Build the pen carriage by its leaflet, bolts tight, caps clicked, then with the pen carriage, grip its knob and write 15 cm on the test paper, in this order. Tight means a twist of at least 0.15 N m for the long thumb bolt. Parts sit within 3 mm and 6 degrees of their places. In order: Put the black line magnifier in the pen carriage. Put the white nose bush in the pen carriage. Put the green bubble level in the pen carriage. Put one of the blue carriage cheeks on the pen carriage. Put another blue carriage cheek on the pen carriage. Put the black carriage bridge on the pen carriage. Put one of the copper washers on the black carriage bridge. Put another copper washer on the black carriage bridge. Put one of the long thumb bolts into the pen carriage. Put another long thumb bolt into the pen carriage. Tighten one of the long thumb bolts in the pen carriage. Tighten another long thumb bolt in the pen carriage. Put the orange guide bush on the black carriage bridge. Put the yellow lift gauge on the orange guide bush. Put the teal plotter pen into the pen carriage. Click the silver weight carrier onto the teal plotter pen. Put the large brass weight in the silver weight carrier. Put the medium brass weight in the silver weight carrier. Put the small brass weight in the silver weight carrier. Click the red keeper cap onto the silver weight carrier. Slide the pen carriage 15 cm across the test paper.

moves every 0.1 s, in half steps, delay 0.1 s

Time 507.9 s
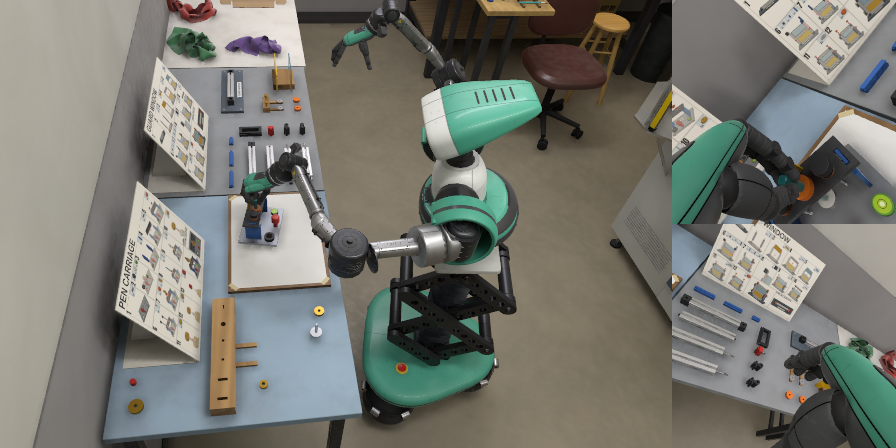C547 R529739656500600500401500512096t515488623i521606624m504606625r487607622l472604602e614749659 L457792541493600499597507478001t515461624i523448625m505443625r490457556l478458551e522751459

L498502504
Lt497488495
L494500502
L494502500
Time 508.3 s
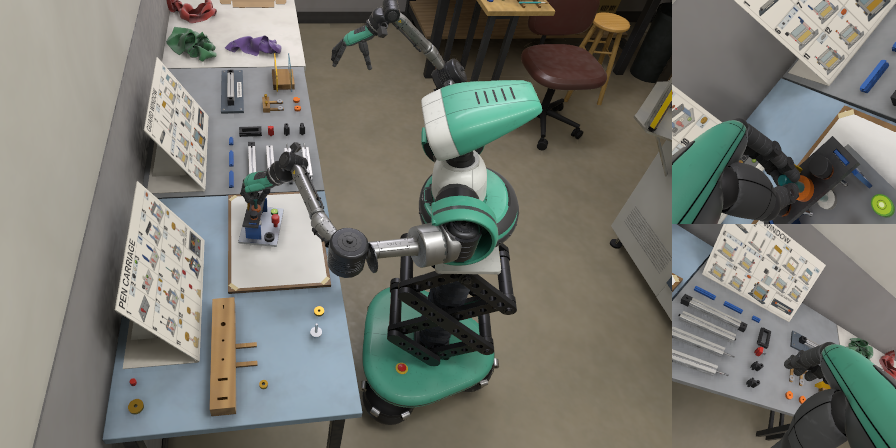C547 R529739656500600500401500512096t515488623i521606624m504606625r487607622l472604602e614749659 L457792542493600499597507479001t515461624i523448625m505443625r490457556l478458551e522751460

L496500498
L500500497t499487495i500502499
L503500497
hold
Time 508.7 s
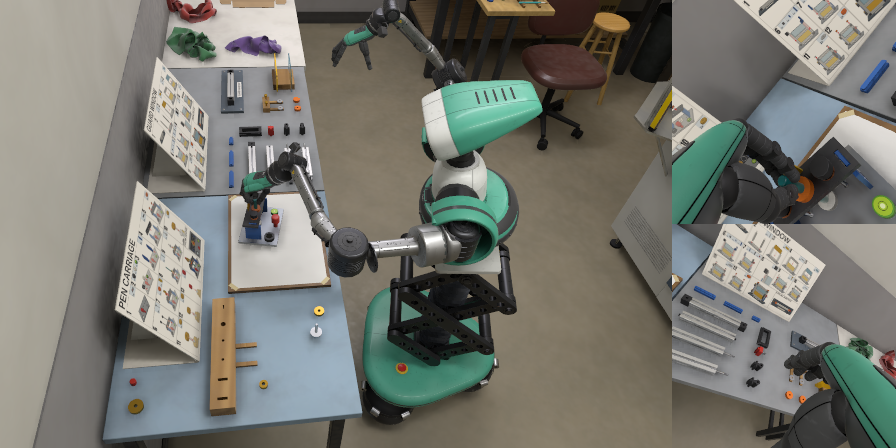C547 R529739656500600500401500512096t515488623i521606624m504606625r487607622l472604602e614749659 L457792542493600499597507478001t514462624i523449625m505444625r490457556l478458551e522751460

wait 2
Lt499493498i499501500m500505498
Lt499500500i499500500m500501500
Lt500501500i500499500m500499500
Lt500502500i500498500m500499500
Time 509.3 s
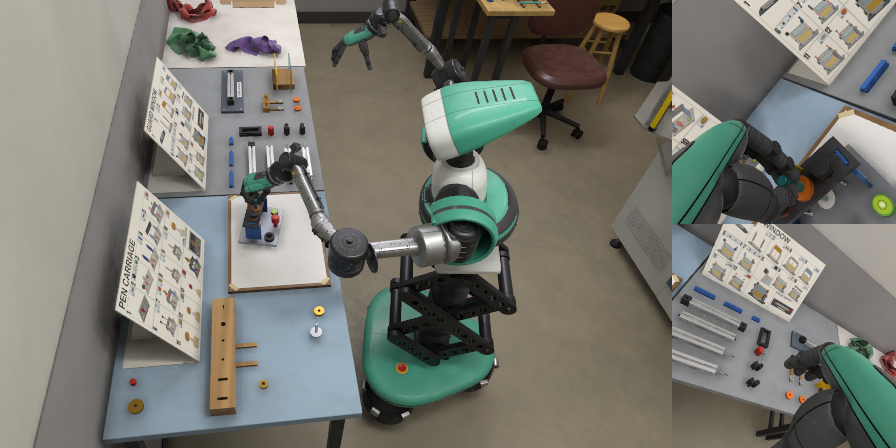C547 R529739656500600500401500512096t515488623i521606624m504606625r487607622l472604602e614749659 L457792542493600499597507478003t514463624i523448625m505442626r490457556l478458551e522751459

Lt500502500i500498500m500498500
Lt500502500i500497500m500498500
Lt500507500i501489500m500493499r500502503l501502502
Lt501506500i501488500m501495500r500503504l501503503
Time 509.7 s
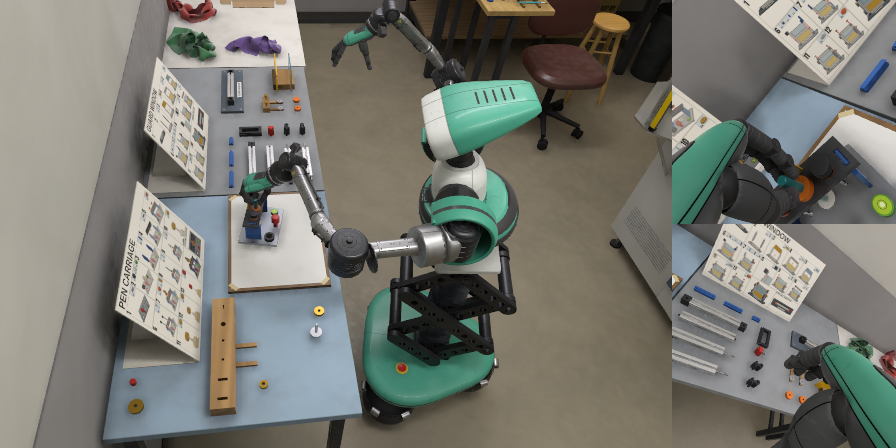C547 R529739656500600500401500512096t515488623i521606624m504606625r487607622l472604602e614749659 L457792542493600499597507478008t514465624i524444625m505440626r490457556l478458551e522751459

L500500500i500492500m501497500r500502507l500502505
Li499498500l500501503
L500492500i499501500r500500504l500500502
L500476500l501500502
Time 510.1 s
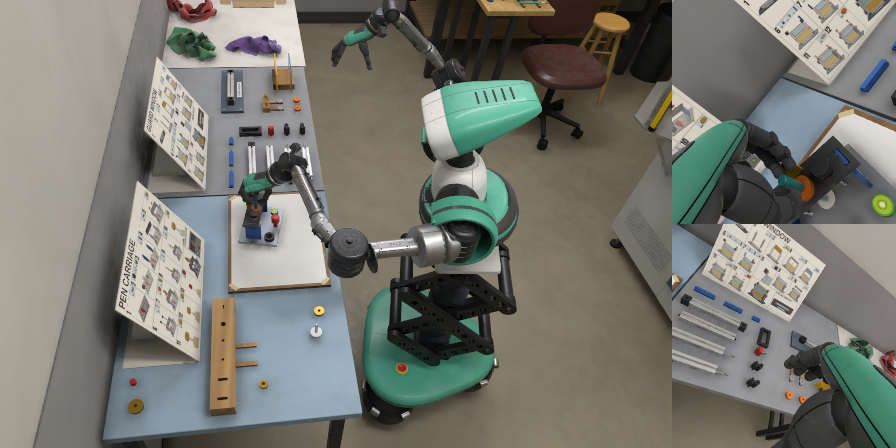C547 R529739656500600500401500512096t515488623i521606624m504606625r487607622l472604602e614749659 L457792541493600499597507478021t515471624i524435625m506435625r490460563l478461556e522751459

L503466485500504500500t500501500m500499500r500500502
L509472461500508500500r500500502l501500502
L513486429500514500500t500503500i500497500m500497500l500500502
L518496404502522499500
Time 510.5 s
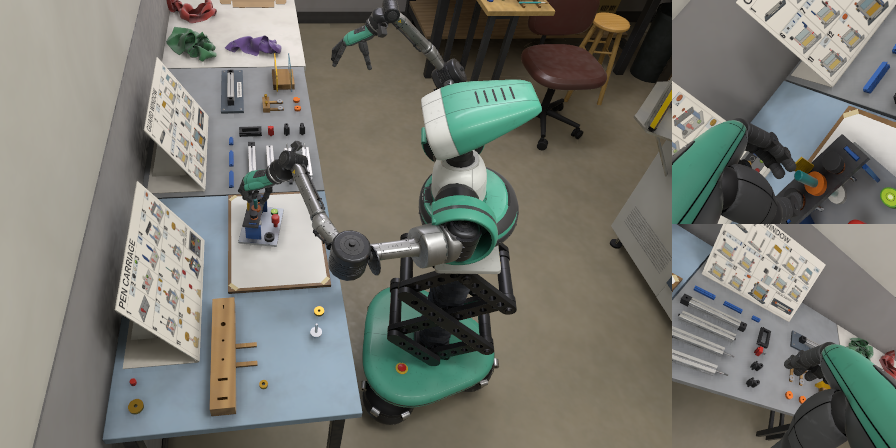C547 R529739657500600500401500512096t515488623i521606624m504606625r487607622l472604602e614749659 L459787535493600499596507473023t515472624i523435625m506434625r490460566l479461558e524750452

L519502387502526499500t500504500i500495500m500496500e550506392
L523506381500526497500i500497500
L524506383500524497500t500504500i500496500m500496500
L528508385502524499500
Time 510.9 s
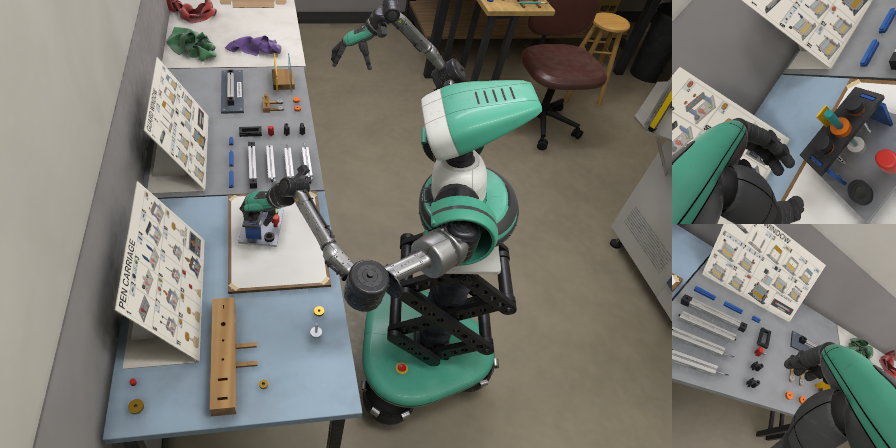C547 R529739656500600500401500512096t515488623i521606624m504606625r487607622l472604602e614749659 L462787515493600501591506459030t515475624i523430625m506430625r490460566l478461559e532751436

L532510386500526500500t500505500i500496500m500496500
L538514387500526500500
L543516390500526497500t500503500i500497500
L550518392500524497500i500499500m500499500
